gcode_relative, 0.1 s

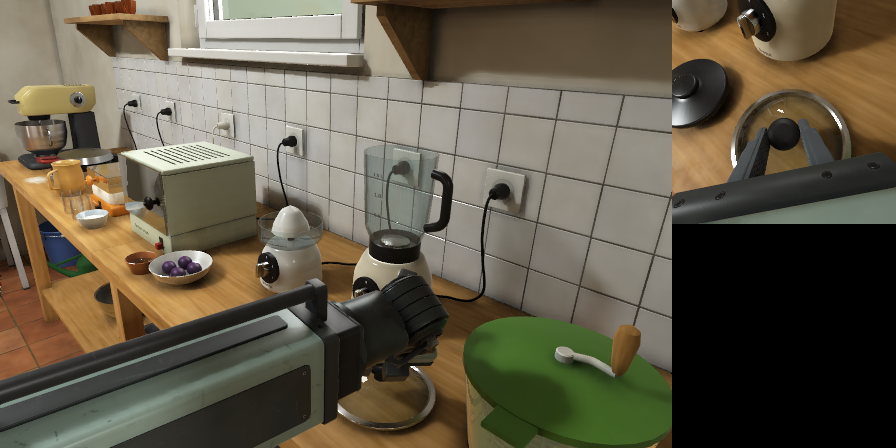R 529 -417 913, 62 5 -79, 7 -100 0, 40. Camera -91 -348 1396, 93 2 -36, 2 -100 2

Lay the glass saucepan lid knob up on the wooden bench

G91 G1 X0.0 Y0.0 Z0.0 A0.0 B0.0 C0.0 S79.1
